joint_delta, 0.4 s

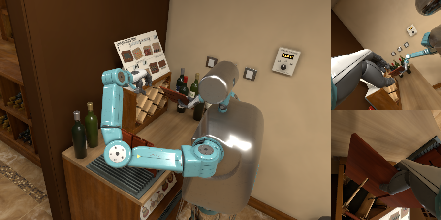R joints -31 35 52 115 -90 54 11, 376 -540 211, 96 -27 -2, 17 69 -70, 4, tips 15 37 124, 22 56 125, 3 56 125. L joints 93 28 -45 92 125 -73 -19, 394 13 535, -16 -52 -84, 3 85 -53, 30, tips 15 -24 125, 22 -69 126, 4 -69 125. Torso joints 359. Base. Camera -20 944 1053, 27 -81 -52, -92 -37 10

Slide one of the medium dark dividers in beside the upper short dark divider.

R526505488460538506428496t501517494i499490496m501493497 L500500500500500500500501t500500500i500500500m500499501 B500500500
